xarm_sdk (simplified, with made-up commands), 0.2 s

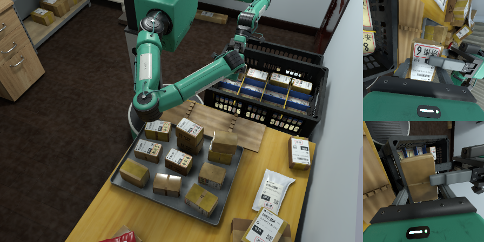R 477 -206 1007, 0 64 -77, 0 77 64, 77. L 451 -172 1011, 0 -77 -63, 0 -63 77, 70. Base. Camera 628 -1222 1916, -24 57 -79, 92 38 0
right.set_servo_cartesian([477.1, -206.0, 1006.6, 140.1, 0.1, -179.9])
right.set_gripper_position(597)
left.set_servo_cartesian([451.3, -172.1, 1010.8, 129.4, -0.2, 0.2])
left.set_gripper_position(542)
base.move(0.0, 0.0, 0.0)

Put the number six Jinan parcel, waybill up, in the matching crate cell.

right.set_servo_cartesian([477.0, -205.9, 1006.6, 140.0, 0.1, -179.8])
right.set_gripper_position(671)
left.set_servo_cartesian([451.2, -172.3, 1011.0, 129.3, -0.2, 0.1])
left.set_gripper_position(516)
